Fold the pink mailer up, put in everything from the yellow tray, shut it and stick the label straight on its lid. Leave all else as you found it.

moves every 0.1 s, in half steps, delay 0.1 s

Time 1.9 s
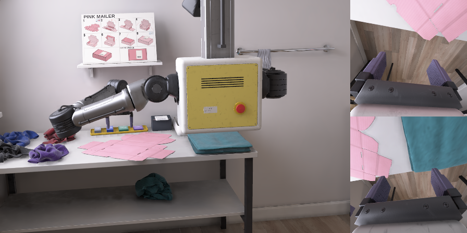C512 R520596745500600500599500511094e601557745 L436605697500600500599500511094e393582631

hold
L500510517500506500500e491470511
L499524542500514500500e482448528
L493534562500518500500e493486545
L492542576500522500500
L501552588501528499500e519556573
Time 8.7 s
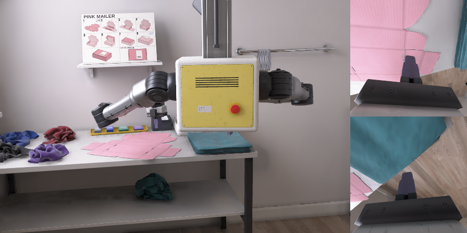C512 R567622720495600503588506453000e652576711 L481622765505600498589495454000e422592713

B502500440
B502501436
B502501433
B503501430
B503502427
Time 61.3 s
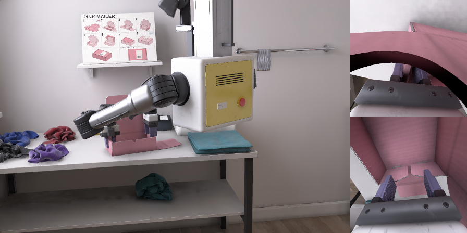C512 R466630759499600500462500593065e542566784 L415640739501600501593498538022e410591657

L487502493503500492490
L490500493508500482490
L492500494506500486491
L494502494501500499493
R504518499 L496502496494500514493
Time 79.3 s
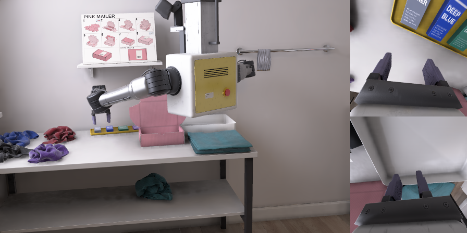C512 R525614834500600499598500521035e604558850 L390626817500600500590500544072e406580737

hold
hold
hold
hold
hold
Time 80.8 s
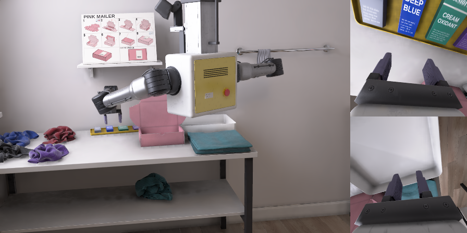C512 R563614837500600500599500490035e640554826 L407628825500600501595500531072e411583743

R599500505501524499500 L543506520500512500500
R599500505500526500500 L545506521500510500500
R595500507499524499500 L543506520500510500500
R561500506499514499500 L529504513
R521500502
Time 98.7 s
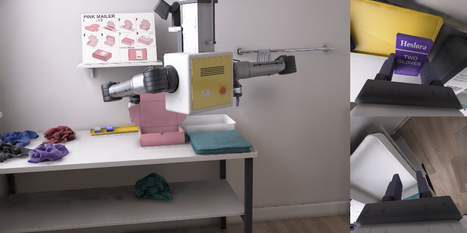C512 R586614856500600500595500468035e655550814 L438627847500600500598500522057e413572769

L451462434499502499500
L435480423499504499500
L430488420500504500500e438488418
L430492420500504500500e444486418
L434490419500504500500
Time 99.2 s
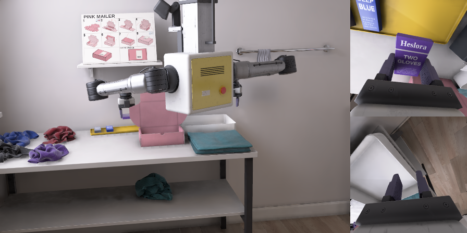C512 R587614856500600499595500468035e655550814 L422621828500600500598500519057e398569750

L447492415
L460494411499502499500
L475496407499504499500
L491498404
L507500400
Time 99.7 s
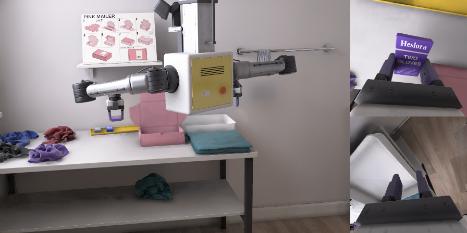C512 R587614856500600499595500468035e655550814 L413619804500600500599500516057e388568726

L517500396e482490412
L521500397499502501500
L522500396
L522500396
L521500400
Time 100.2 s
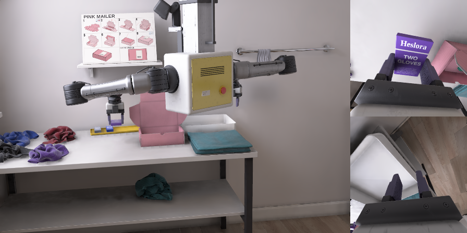C512 R587614856500600499595500468035e655550814 L419619777500600500599500515057e385566702

L513500438499502499500
L506500478
hold
hold
hold
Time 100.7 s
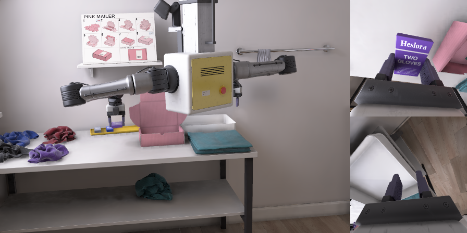C512 R587613856500600500595500468035e655550814 L420619769500600500599500515057e386566695

hold
L544502508
L590502516
L615504523e502520592
L614504521
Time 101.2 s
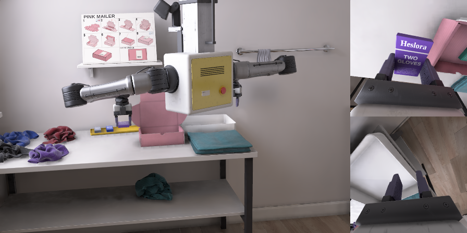C512 R587614856500600500595500468035e655550814 L435620771500600500599500515057e386569707

L610504520
L611504518
L613504520
L613504520
L611504518
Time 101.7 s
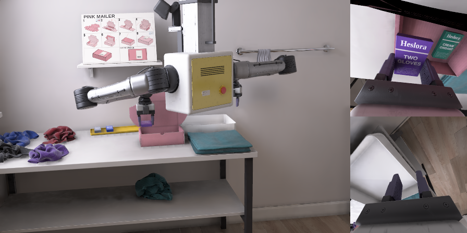C512 R587614856500600500595500468035e655550814 L465621776500600500599500515057e393577736

L610504520500498500500e566528616
L606510518e571526607
L593520517
L562552510
L530578505
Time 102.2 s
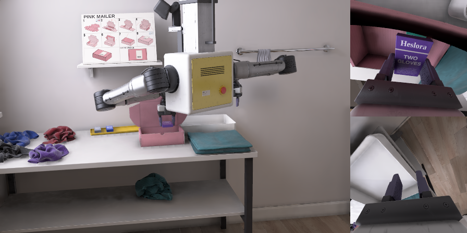C512 R587613856500600500595500468035e655550814 L489627781500600500599500516057e411586760

L507580499
L500562497
L500536500
L499516501501500499512
L499504501
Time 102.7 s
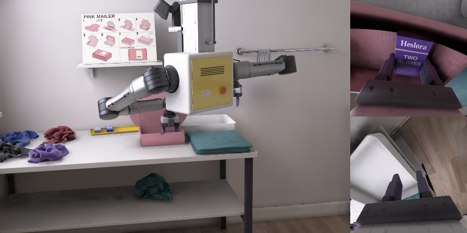C512 R587614856500600500595500468035e655550814 L491640781500600500599500516057e412594757

hold
hold
hold
hold
L500492500
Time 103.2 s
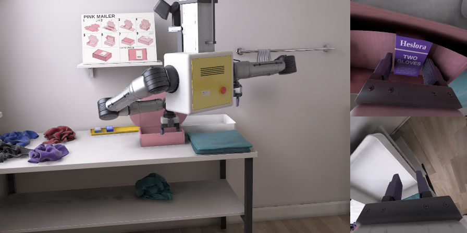C512 R587614856500600500595500468035e655550814 L490640781500600500599500516069e412594757

L500452500
L496414501500500500497
L476412498
L449434493
L417462488499500501497
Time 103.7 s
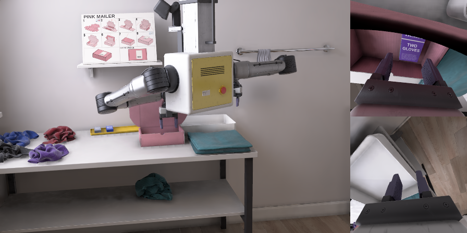C512 R587613856500600500595500468035e655550814 L486624780501600500599499515066e407585757

L396484486499500501497
L386494484500500500497e425456389
L384494486500500500497e438460385
L386494487500500500497e449462386
L387496486500500500497
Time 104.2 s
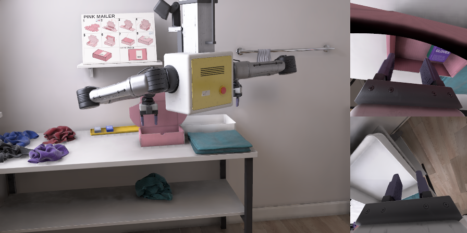C512 R587614856500600499595500468035e655550814 L457621777500600500599500515058e390574729

L387496486500500500497
L387496486500500500497
L390496492
L392496500
L403498520500498503500
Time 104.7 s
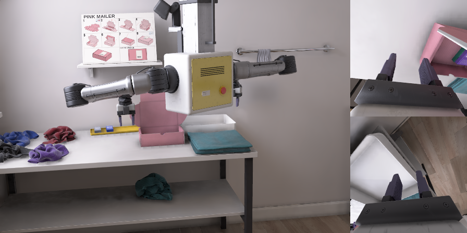C512 R587614855500600499595500468035e655550814 L427620774501600500599499515054e385567704

L414500540
L428502569501498501500e499492534
L435504589500496500500
L441506598
L442506599501496501500
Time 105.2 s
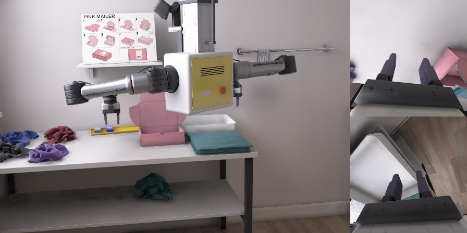C512 R587614856500600500595500468035e655550814 L408621792501600499598499518054e386567714

L444506600501496501500
L444506600501496501500
L444506600500496500500e525500593
L444508600501496501500e530498596
L444514600e538502601
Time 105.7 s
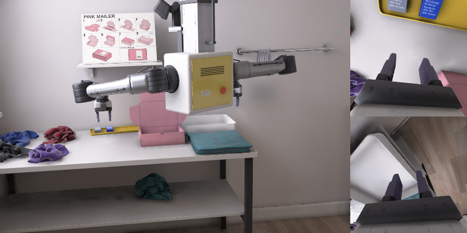C512 R587614856500600500595500468035e655550814 L392622817501600500598499521054e391567736

L448522596500498503500
L454528585
L461532573
L470532559
L485520534
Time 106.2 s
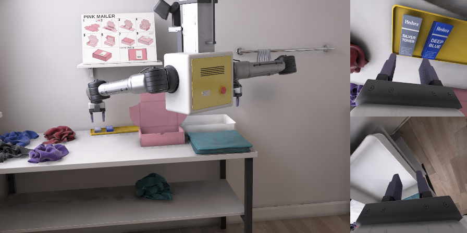C512 R587614856500600500595500468035e655550814 L380629838500600499598500522054e406571761

hold
hold
L500500500
hold
hold
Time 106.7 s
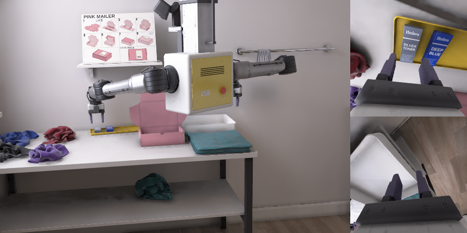C512 R587614856500600500595500468035e655550814 L380630839500600500598500522054e408571764

hold
L499544501501500499500
L500582503
L504584502
L503550503
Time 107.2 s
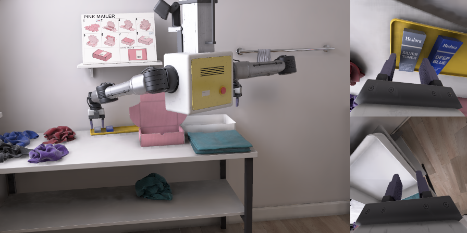C512 R587614856500600500595500468035e655550814 L380642840501600500598499522054e413577767

L499522501
L497508500
hold
L501500499500500500497
hold
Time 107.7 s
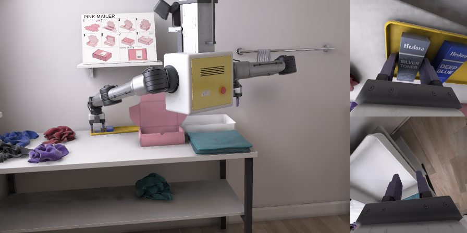C512 R587614856500600500595500468035e655550814 L380645840500600500598500522054e415579768

hold
hold
L501500501500500500497
hold
L500500500500500500497
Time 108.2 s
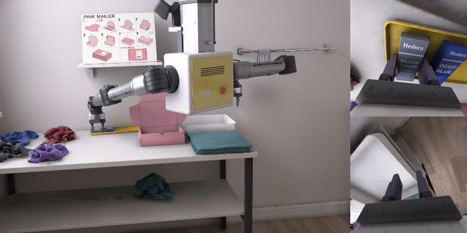C512 R587614856500600500595500468035e655550814 L380645840500600500598500522048e415579768

hold
L500500500500500500497
hold
L500500500500500500497
hold
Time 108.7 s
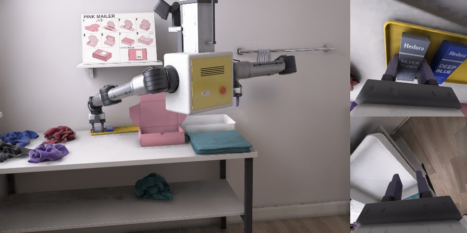C512 R587614856500600500595500468035e655550814 L380645840500600500598500522040e415579768

L500500500499500499497
hold
L500502500500500500500
hold
hold
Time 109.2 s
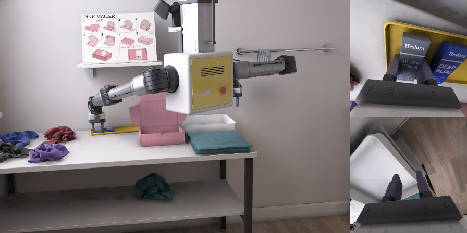C512 R587614856500600500595500468035e655550814 L380645840500600500598500522039e415579769

L502460490
L503420480e434456442
L504400469
L509412461
L527438447499502499500
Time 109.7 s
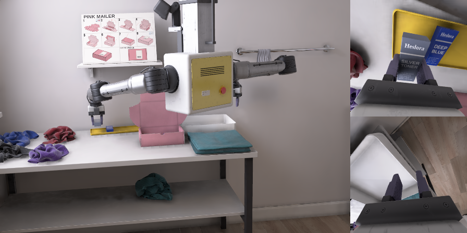C512 R586614856500600499595500468035e655550814 L381628834500600500598500522039e402570756

L541462430
L549482415500502500500e449488402
L552490409501502499500
L555494409500504497500
L556494411499504499500
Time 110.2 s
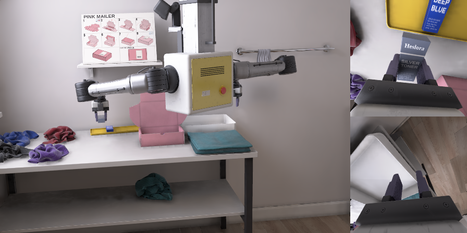C512 R587614855500600499595500468035e655550814 L393622813500600501598500520039e390568732

L555494409
L553494408500502500500e482490420
L553494408499504499500
L555494409
R500500500 L556494411499502499500
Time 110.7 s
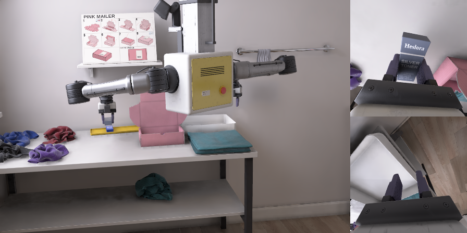C512 R587614856500600499595500468035e655550814 L407621790500600500599500517039e385566711

L555494409500504500500
L555494409
L550494414
L532496447499502499500
L512498480
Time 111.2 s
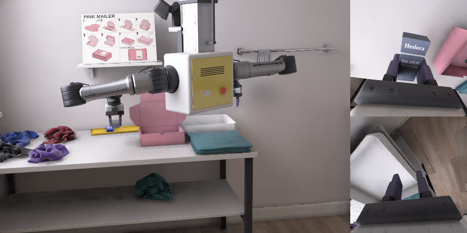C512 R587614855500600499595500468035e655550814 L420619769500600500599500515039e386566695

L501498499
hold
L507500502
L541502508e498502530
L579504516e497510558
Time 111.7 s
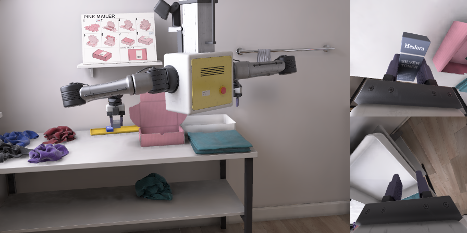C512 R586614855500600499595500468035e655550814 L423620769500600500599500515039e385566697

L597504521e501520576
L600506521e505522586
L599504520
L597504518
L597506518
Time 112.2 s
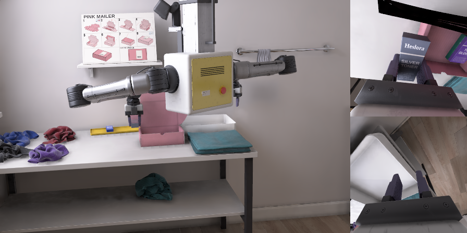C512 R586614855500600499595500468035e655550814 L449621774500600500599500515039e388572720

L593512517
L573532513
L546556508
L521578505
L506586500
